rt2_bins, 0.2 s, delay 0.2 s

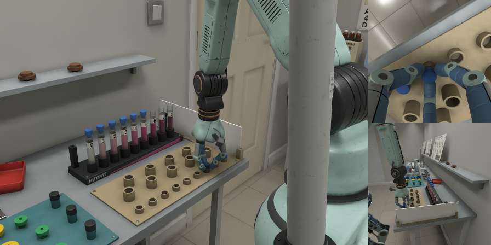R 325 -82 27, 0 1 -100, 87 50 0, 18, tips 0 -17 147, 14 8 148, -15 9 147. Base. Camera -225 615 546, 62 -67 -40, -73 -68 1

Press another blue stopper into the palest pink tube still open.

0 129 128 138 128 128 129 254 128 131 127 126 127 127 131 127 126 128 128 128
